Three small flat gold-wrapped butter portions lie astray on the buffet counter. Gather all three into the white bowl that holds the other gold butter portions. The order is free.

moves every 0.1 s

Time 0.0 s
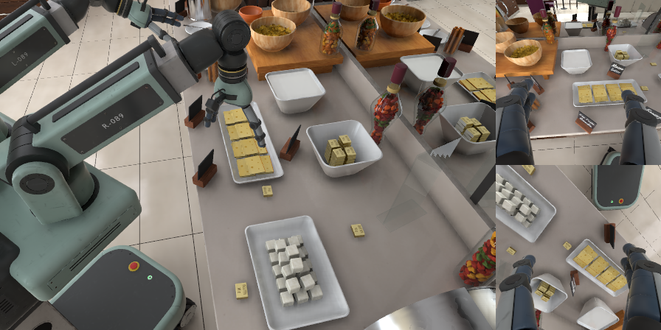C547 R493634405500600500416500554126t500425646i512574647m488574647e472583398 L447620505584552513512505401126t500575645i512426647m488426647e380595479

R500499500t500501500i500499500m500499500 L500499500
R500502496499501501500t500512500i500488500m500488500
R501508490499503502500
R502517479497506503500t500510499i500490499m500490499
R504526467496509505500t500507499i500490499m500490499
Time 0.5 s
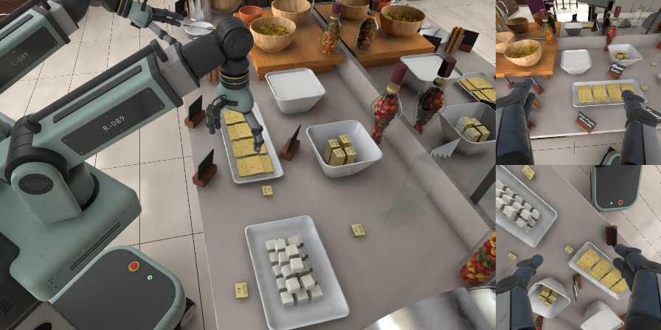C547 R494637402498600498418499557105t500438646i512560647m488560647e473585396 L447620505584552513512505401126t500575645i512426647m488426647e380595479

R505535456494512507500t500506500i500489500m500489500
R506541448493514509500t500506500i500488500m500488500
R506544444493515510500t500506500i500488500m500488500
R507546442493516511500t500507500i500488500m500488500
R507546441494516511500t500508500i500488500m500488500
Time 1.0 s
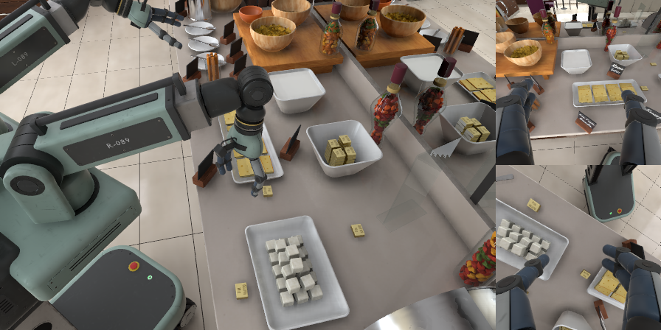C547 R496653381484598492431495572077t500448646i512542647m488542647e480597384 L447620505584552513512505401126t500575645i512426647m488426647e380595479

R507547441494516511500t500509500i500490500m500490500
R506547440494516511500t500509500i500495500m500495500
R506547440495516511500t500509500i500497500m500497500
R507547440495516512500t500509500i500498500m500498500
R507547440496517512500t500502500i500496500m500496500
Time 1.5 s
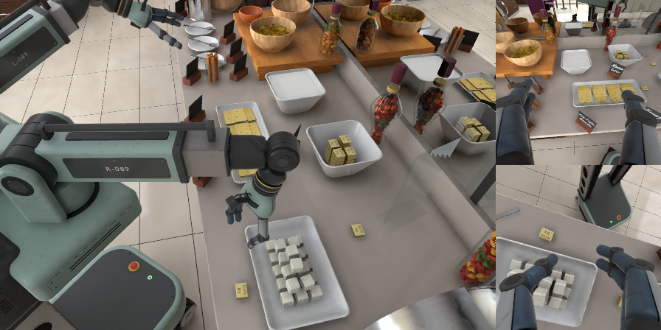C547 R498672357466594491450490586056t500462646i512534647m488534647e492614366 L447620505584552513512505401126t500575645i512426647m488426647e380595479

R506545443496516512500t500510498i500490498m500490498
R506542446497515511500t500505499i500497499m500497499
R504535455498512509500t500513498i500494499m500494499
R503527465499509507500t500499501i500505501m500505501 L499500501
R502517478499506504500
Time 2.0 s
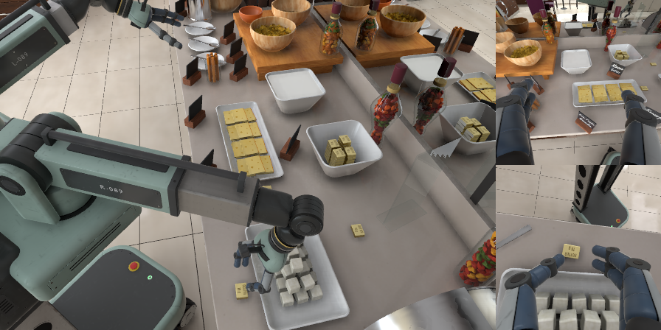C547 R500687339453588496467487594043t500469645i512530646m488530646e504629348 L447620505584552513512505401126t500575645i512426647m488426647e380595479

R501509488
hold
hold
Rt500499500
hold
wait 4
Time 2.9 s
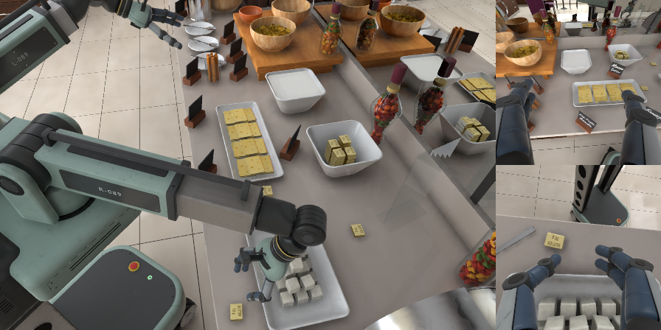C547 R500688337452588496469487594050t500465645i512533646m488533646e506632345 L447620505584552513512505401126t500575645i512426647m488426647e380595479

R499498501
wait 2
R500499501
R500499501
hold
Rt500501500i500499500m500499500
R497499501500502500500t500503500i500498500m500498500
R494500502500504501500t500512498i500492499m500492499
R489501504500509502500t500505499i500496499m500496499
R483502505500514502500t500513497i500490498m500490498
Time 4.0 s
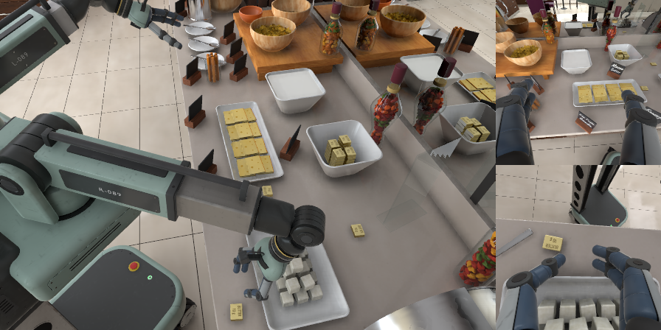C547 R499689337451587498473487595038t500473644i512528646m488528646e505632344 L447620505584552513512505401126t500575645i512426647m488426647e380595479

R477503506500519503500t500496501i500502501m500502501
R473503507501522504500
R471503508501524504500
R472503508501525504500
R472503507502526504500
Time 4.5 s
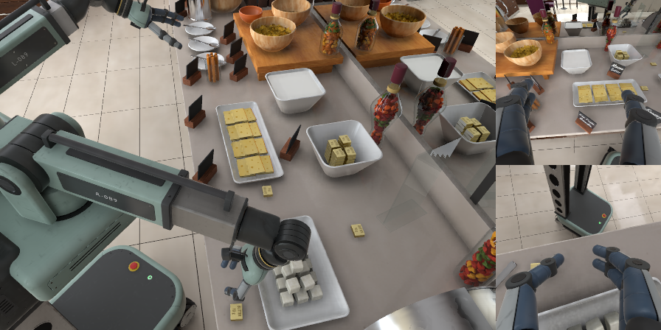C547 R489690340449585513502486599042t500470645i512529647m488529647e497634340 L447620505584552513512505401126t500575645i512426647m488426647e380595479

R474502506502526504500
R475502505502526504500
R477501504502526504500
R479501504503526503500
R480500502503526503500
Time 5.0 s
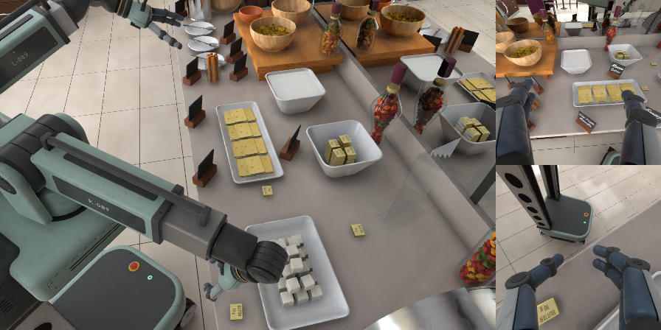C547 R480691342453582533537484592043t500470645i512529647m488529647e486636332 L447620505584552513512505401126t500575645i512426647m488426647e380595479

R482500501503525503500
R483499499503525503500
R486497497503525503500
R490496495504526503500
R495494492504526502500
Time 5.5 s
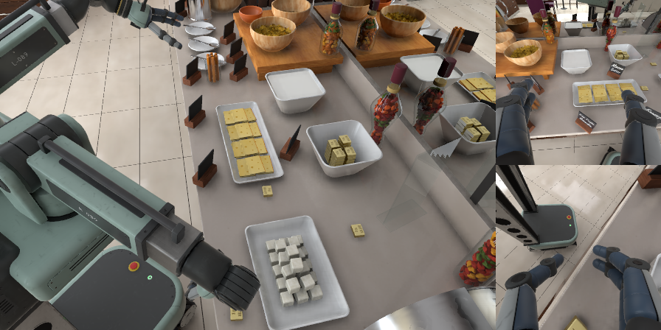C547 R474691342465578551566482573043t500470645i512529647m488529647e475638324 L447620505584552513512505401126t500575645i512426647m488426647e380595479

R501493489504526502500
R505492486504525501500
R509493484504525501500
R512494481504525501500
R516495479504526501500
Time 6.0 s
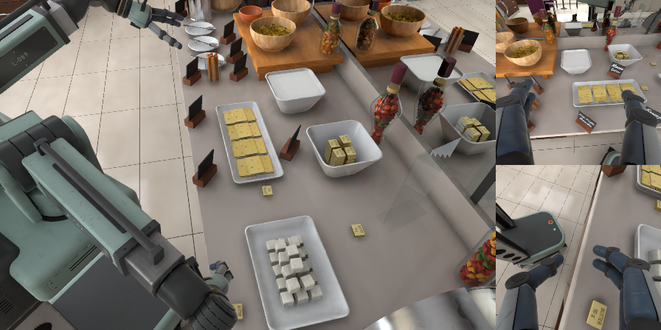C547 R476688337483575565587481545043t500470645i512529647m488529647e468638313 L447620505584552513512505401126t500575645i512426647m488426647e380595479

R521496474504526501500
R527498470504526500500
R530499468504525500500
R531501468504523499500
R527501473503519499500
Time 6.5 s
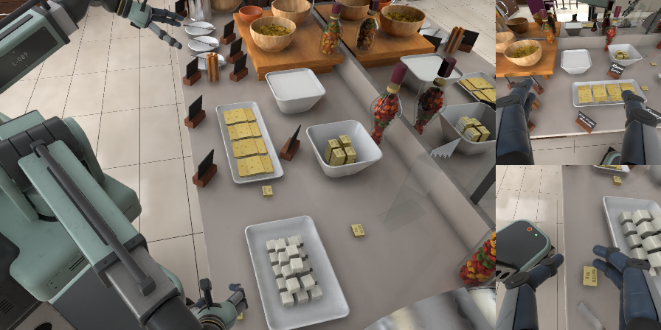C547 R487688326506571571597480512043t500470645i512529647m488529647e466639301 L447620505584552513512505401126t500575645i512426647m488426647e380595479

R521501479502515499500
R513501486501510499500
R507500493
R503500497
R502499500500501500500
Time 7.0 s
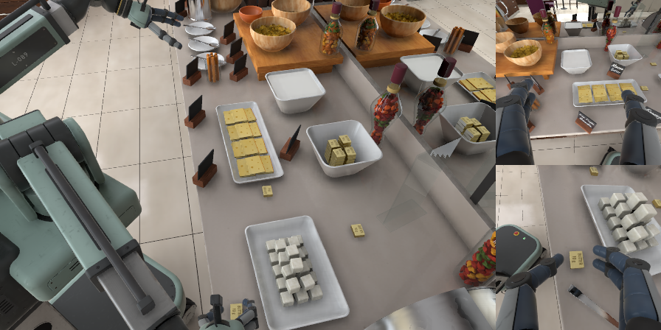C547 R493688320516569570598479498043t500470645i512529647m488529647e466641295 L447620505584552513512505401126t500575645i512426647m488426647e380595479

hold
R500499501
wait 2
R500505504
R501512507
R501519510
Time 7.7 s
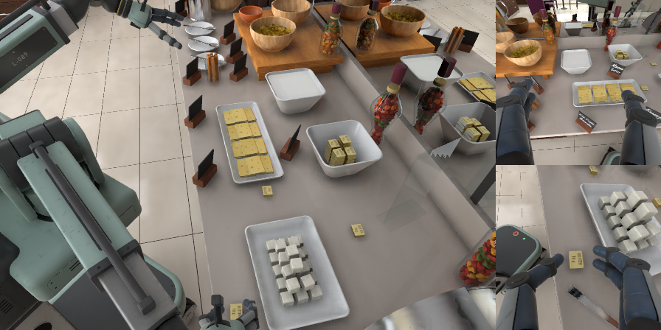C547 R493690321517569570598479498043t500470645i512529647m488529647e466642296 L447620505584552513512505401126t500575645i512426647m488426647e380595479

R501523511500501500500
R501523509
R500521506t500506500i500494500m500494500
R500514503t500512500i500488500m500488500
R500509501t500509500i500492500m500492500
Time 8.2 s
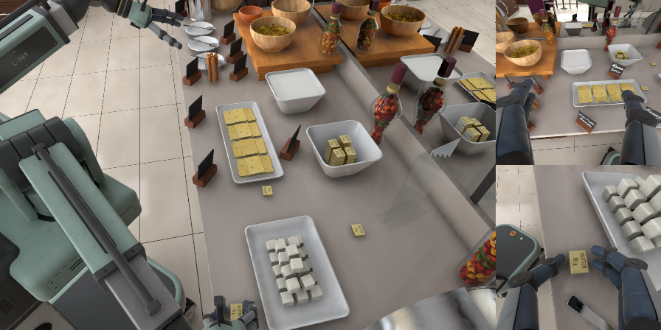C547 R493698323517569571598479497032t500475645i512524647m488524647e467649298 L447620505584552513512505401126t500575645i512426647m488426647e380595479

Rt500503499i500497499m500497499
R501505501t500506498i500495498m500495498
Rt500508498i500493498m500492498
Rm500492498
hold
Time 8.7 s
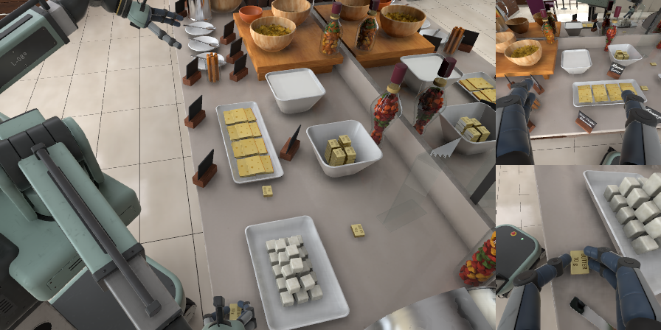C547 R493699324517569571598479497020t500481644i512515645m488521646e467649298 L447620505584552513512505401126t500575645i512426647m488426647e380595479

Rm500491498
Rt500506499i500498500
hold
R502502500
R501496501
R502487502t500507498m500490497
R504471508
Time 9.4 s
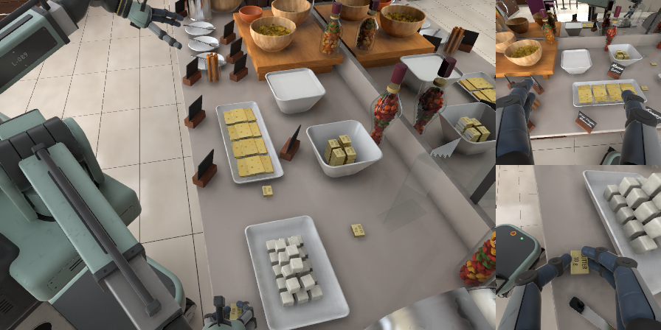C547 R493698324517569570598479497018t500482645i512512645m488521646e466649298 L447620505584552513512505401126t500575645i512426647m488426647e380595479

R507456513t500504499i500501500m500492498
R512445520t500502500i500503501m500494499
R517440525500501500500
R523442533
R528448540t500505498m500494498
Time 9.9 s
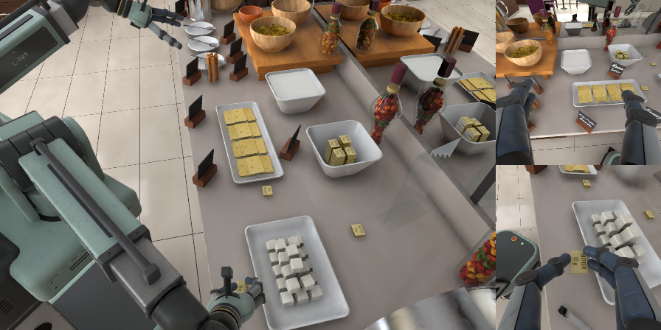C547 R499679331518570570598479496020t500480645i512515646m488520647e469632305 L447620505584552513512505401126t500575645i512426647m488426647e380595479

R533458547t500506498i500499500m500493498
R537467552501501499500t500507498i500498499m500492498
R540475556t500507498i500497499
R542481558501502499500t500508497m500491497
R542486559i500498499m500490497
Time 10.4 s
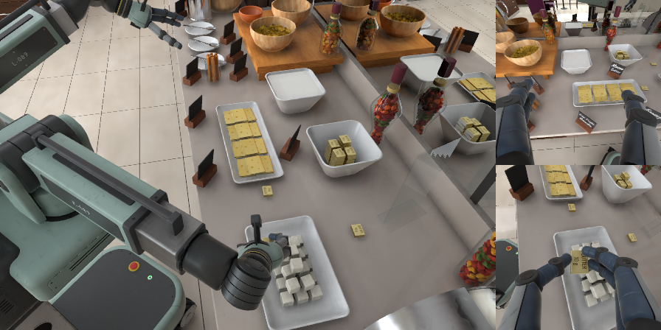C547 R513666350518569570598479495018t500482645i512513645m488521647e480622321 L447620505584552513512505401126t500575645i512426647m488426647e380595479

R543490559t500508497i500498499m500489497
R543493560500502500500
R543496560
R543497560
R543499560
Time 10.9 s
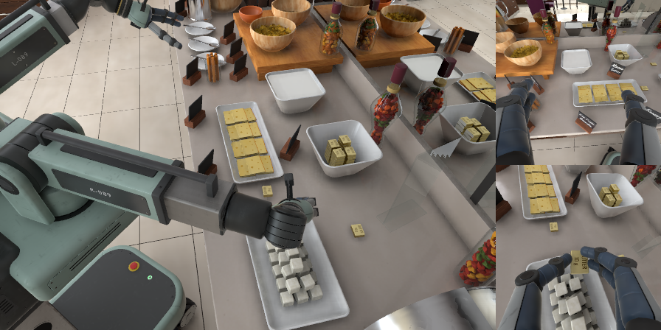C547 R530663373519570569598479494017t500482645i512511644m488521647e494620339 L447620505584552513512505401126t500575645i512426647m488426647e380595479

R543499560500501499500
R543500560501502499500
R543500560
R543500560
R543500560500502499500
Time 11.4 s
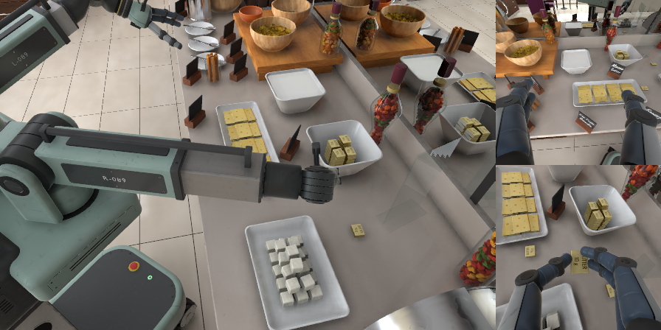C547 R547663397520569569598479492017t500482645i512511644m488521647e510621357 L447620505584552513512505401126t500575645i512426647m488426647e380595479

R543501560
R543502559
R543503559500502500500
R543504559
R542506559
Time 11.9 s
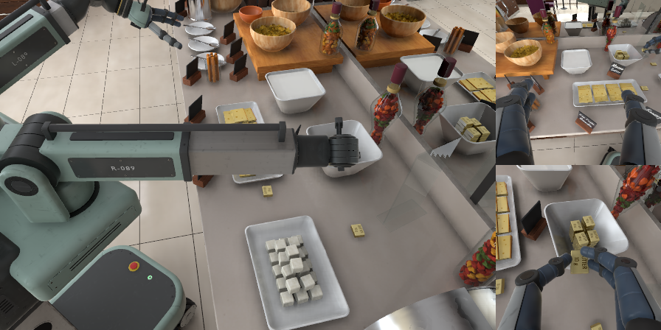C547 R564665420521569569597479491017t500482645i512511644m488521647e526621377 L447620505584552513512505401126t500575645i512426647m488426647e380595479

R539509555
R535512549500501499500
R526514536
R517515524
R509511513
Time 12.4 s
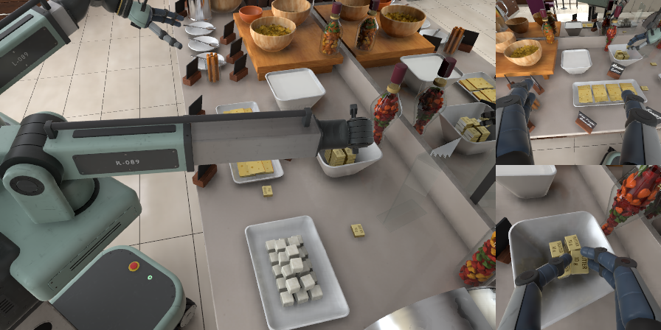C547 R577670437522569568597479490017t500482645i512511644m488521647e539626392 L447621505584552513512505401126t500575645i512426647m488426647e380595479

Rt500505499i500502501m500491497
R501502503t500502500i500504502m500493498
hold
hold
hold
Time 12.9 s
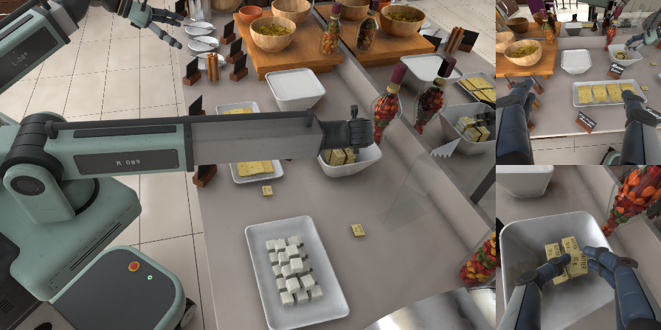C547 R578671439523569569597479490020t500480646i512515646m488520647e540627393 L447620505584552513512505401126t500575645i512426647m488426647e380595479

Rm500494499
hold
R499499499m500495499
hold
hold
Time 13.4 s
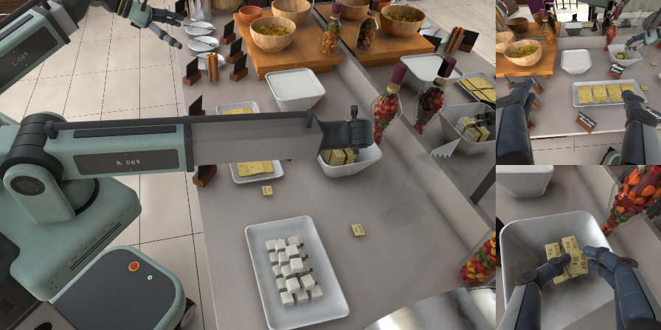C547 R578671439523569569597479490020t500480646i512515646m488520647e540627393 L447620505584552513512505401126t500575645i512426647m488426647e380595479

R499500500500503500500
R500502500500506500500
R500504500500509500500
R500506499500512500500
R500508499500512500500
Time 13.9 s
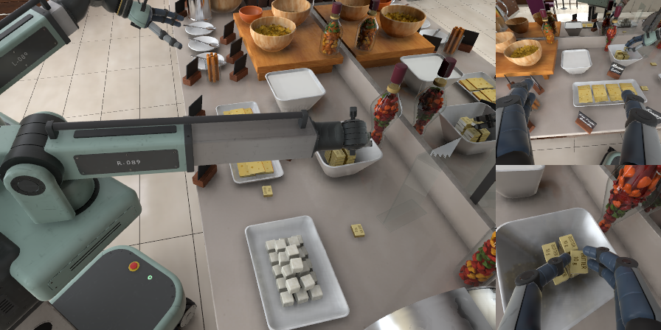C547 R579673438529569566596479480020t500480646i512515646m488520647e537629394 L447620505584552513512505401126t500575645i512426647m488426647e380595479

R500510499500510500500
R500512500500507500500
R500513500t500503499m500496499
R499510501t500501500m500499500
R500507500t500499500i500501500m500501500
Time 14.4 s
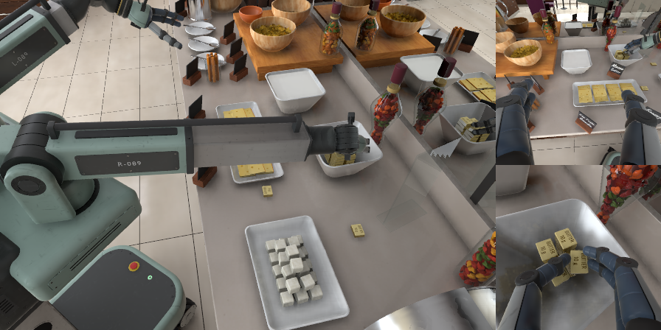C547 R579678438534569564594479473021t500480646i512515646m488521648e534633395 L447620505584552513512505401126t500575645i512426647m488426647e380595479

Rt500497500i500504500m500503500
Rt500495500i500506500m500505500
R499499500t500493499i500509500m500506499
Rm500503499
Ri500505501
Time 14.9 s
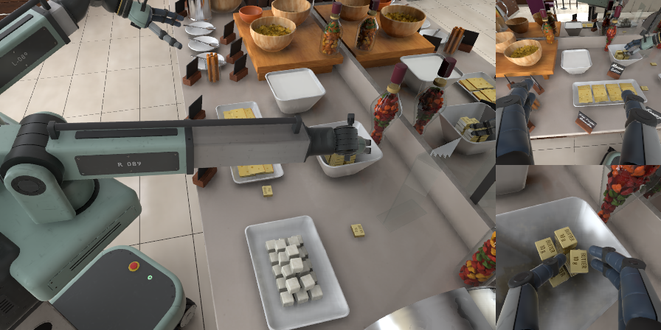C547 R579679438534569564594479473035t500473645i512524646m488526647e533633395 L447620505584552513512505401126t500575645i512426647m488426647e380595479

hold
hold
R499491501i500501500
R497482500t500497500i500504500m500503500
R487473495500497500500
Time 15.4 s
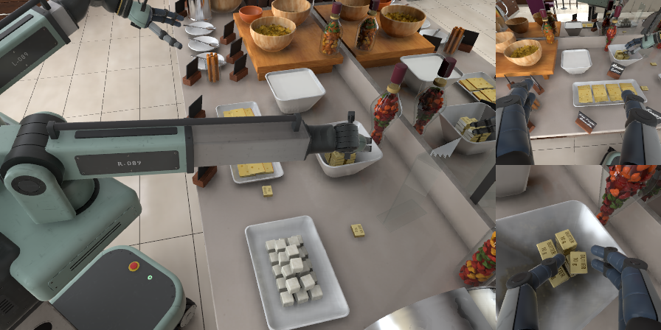C547 R579676438534569564594479473040t500471645i512527647m488528647e533632395 L447621505584552513512505401126t500575645i512426647m488426647e380595479

R474469489500495500500
R459469481500491500500
R447472476500489500500
R440480472500488500500
R436489471500487500500
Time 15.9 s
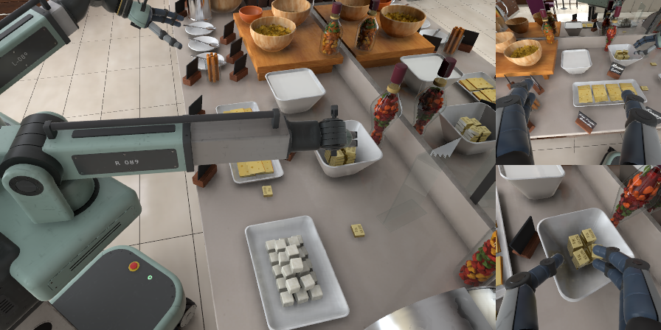C547 R561666430526569567596479484043t500469645i512529647m488529647e522623387 L447620505584552513512505401126t500575645i512426647m488426647e380595479

R434501471500486500500
R434510471500486500500
R436519471500486500500
R438526472500487501500
R441533474500488501500
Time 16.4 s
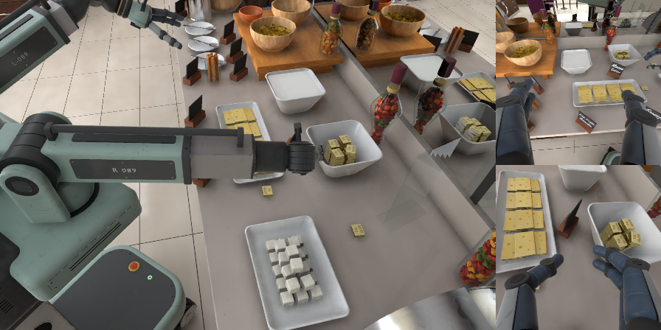C547 R536671419514569571598478501043t500469645i512529647m488529647e504626375 L447620505584552513512505401126t500575645i512426647m488426647e380595479

R444539476500488501500
R450540478500489500500
R456538481500491500500
R466531485500493500500
R475523489499495501500
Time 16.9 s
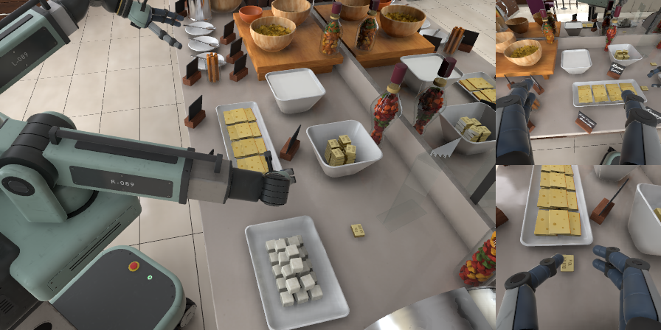C547 R518686411506569573597478513043t500469645i512529647m488529647e491638368 L447620505584552513512505401126t500575645i512426647m488426647e380595479

R485514494
R492507497499498501500
R496503499
hold
hold
hold
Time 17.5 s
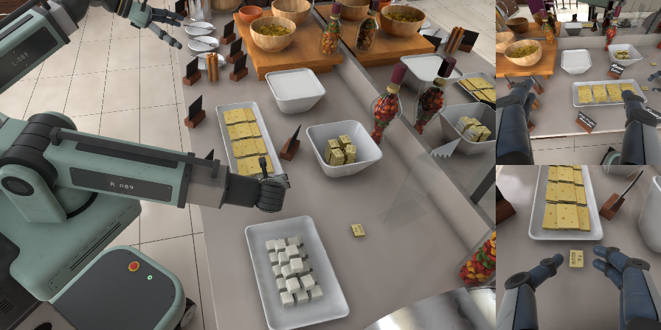C547 R515689409503569572596479516043t500469645i512529647m488529647e489640367 L447620505584552513512505401126t500575645i512426647m488426647e380595479

R500505504
R500511508
R499518510500499500500
R499522510
R499523508
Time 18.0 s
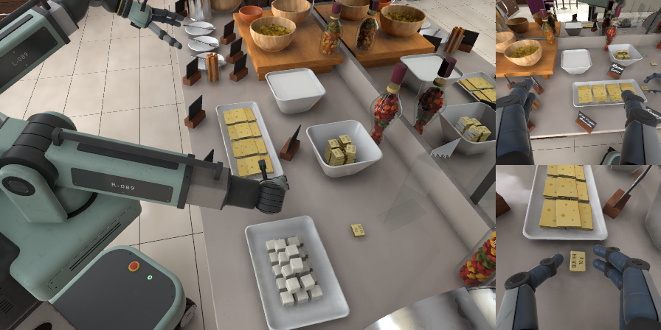C547 R515694412503569572596479517043t500469645i512529647m488529647e489644369 L447620505584552513512505401126t500575645i512426647m488426647e380595479

R499520505t500505500i500494500m500494500
R499514503t500511500i500488500m500488500
R500508501t500511500
Rt500502500i500498499m500498499
R500504501t500505499i500496499m500496499
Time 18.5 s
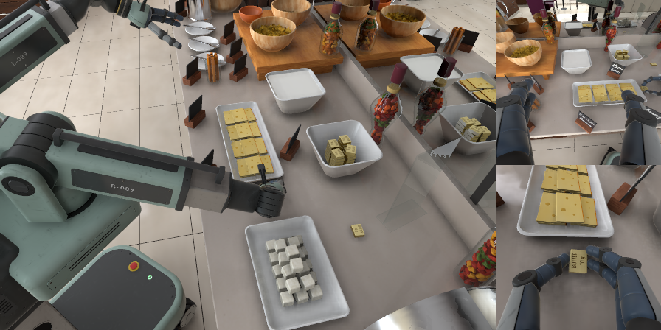C547 R515698413502569572596479517025t500479645i512520646m488521646e490648369 L447620505584552513512505401126t500575645i512426647m488426647e380595479

Rt500508498i500494498m500493498
Rt500508498i500493498m500492498
Rt500507498i500495498m500491497
Ri500497499
hold
Rm500491498
R501501500
R501495500
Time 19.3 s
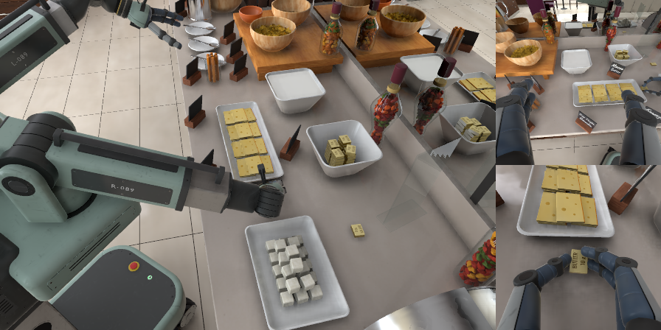C547 R514699413502569572596479517017t500481644i512512644m488520646e489649369 L447620505584552513512505401126t500575645i512426647m488426647e380595479

R502487501500501500500
R504476503500505500500
R506467505500510499500t500504499i500502501m500493498
R511459507500516499500t500501501i500503502m500494499
R515454508500521500500t500501500
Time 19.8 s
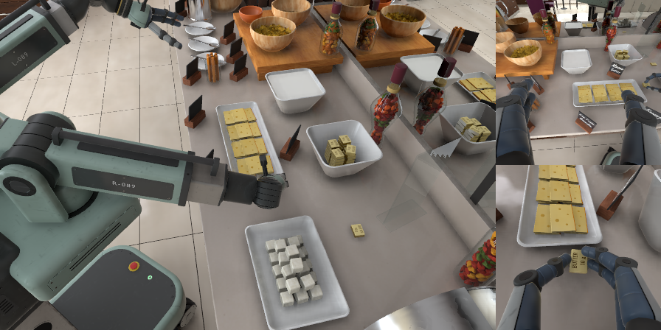C547 R517690414509569572597479509019t500481645i512513645m488520647e487642371 L447620505584552513512505401126t500575645i512426647m488426647e380595479

R518451509500524500500m500495499
R520450510500525500500t500504499m500495499
R523453512501525499500
R526458513501525499500i500499500
R529464515501526499500m500494498
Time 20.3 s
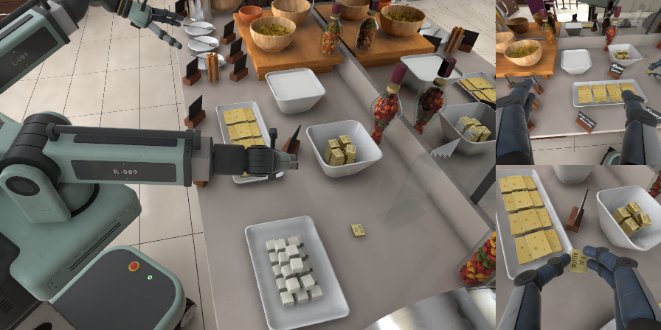C547 R526672418531570565595479477020t500480645i512514646m488520647e482627377 L447620505584552513512505401126t500575645i512426647m488426647e380595479

R533470516501526499500
R538476518501526499500t500504499
R542483520500525500500i500501500
R545489521500525500500t500503499m500495499
R546494522500526500500t500504499
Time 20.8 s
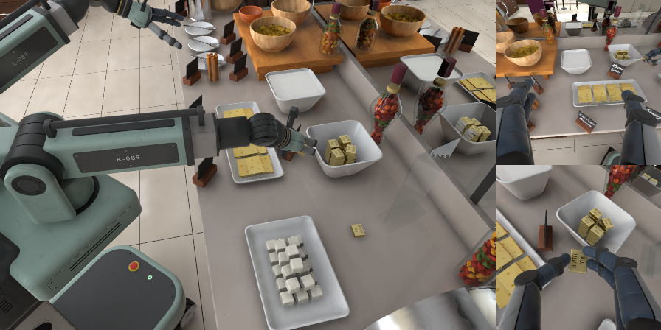C547 R541664424551570550582479446020t500480645i512514646m488519647e485620389 L447620505584552513512505401126t500575645i512426647m488426647e380595479

R544497521500526499500t500505498i500499499m500494498
R542499521500526499500t500506498i500498499m500493498
R545501522500524499500m500492497
R548504524500523499500t500508497i500497499m500491497
R544511523500522499500i500497499m500490497
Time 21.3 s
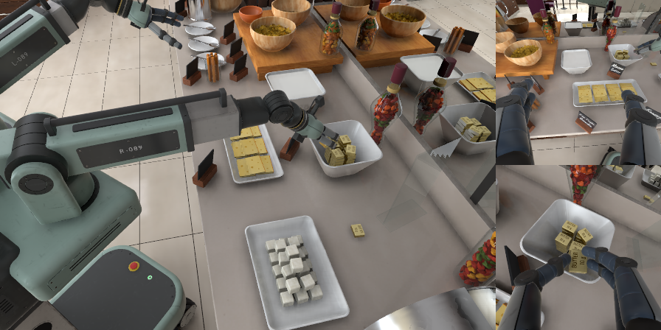C547 R559664432565570530559479422018t500481645i512512645m488519647e496621405 L447620505584552513512505401126t500575645i512426647m488426647e380595479

R535518519501520499500t500509497
R523520513501517499500
R513517508500512499500m500489497
R507511505500508499500t500504499i500502501m500492498
Rt500501500i500504501m500494498
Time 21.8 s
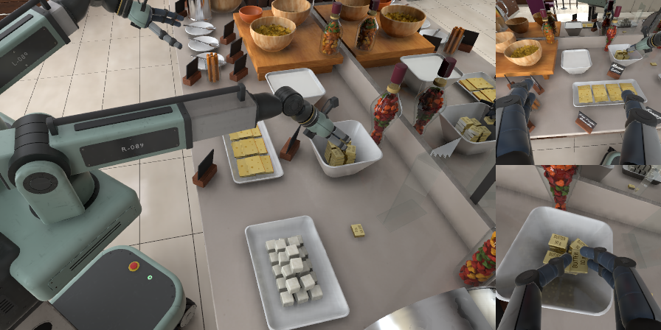C547 R569670437570569516541479411016t500482645i512511644m488520647e503626417 L447620505584552513512505401126t500575645i512426647m488426647e380595479

R501503501
Ri500503501
hold
Ri500500501
Rt500504499
Ri500499500
hold
R500501500500502500500t500503499
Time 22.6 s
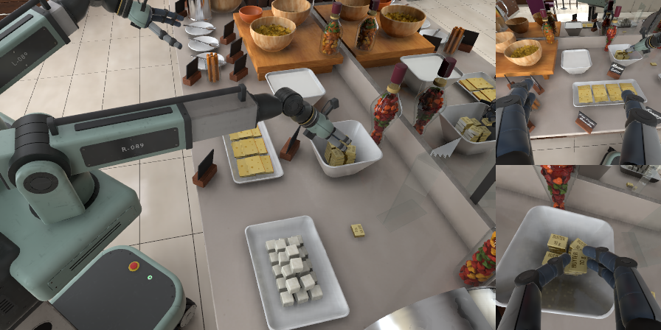C547 R570671437571569515540479411019t500480646i512514646m488519647e504627418 L447620505584552513512505401126t500575645i512426647m488426647e380595479

R500505499500504500500i500501500
R499509499500506500500
R499513500500507500500
R499515500
R499515500t500502499m500496499
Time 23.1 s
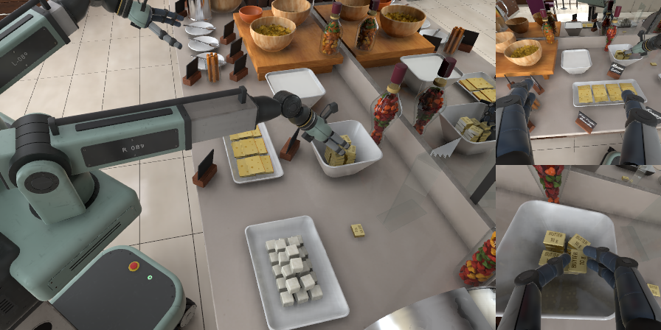C547 R570676437572569510533479408020t500480646i512515646m488519647e503630420 L447620505584552513512505401126t500575645i512426647m488426647e380595479

R499511500t500501500m500499500
R500506500t500499500i500501500m500501500
Rt500497500i500503500m500503500
Rt500495500i500506500m500505500
Rt500493500i500509501m500506500
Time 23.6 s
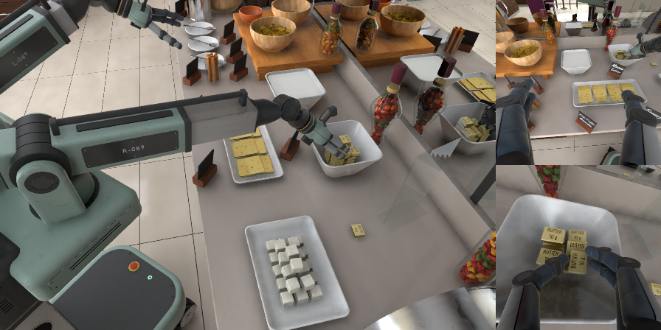C547 R570678437572569510533479408028t500476646i512519646m488523647e503633420 L447620505584552513512505401126t500575645i512426647m488426647e380595479

Rt500496500
Ri500505500m500502499
Ri500503500
R499498500
R499491500
R499482498t500494500i500506500m500505500
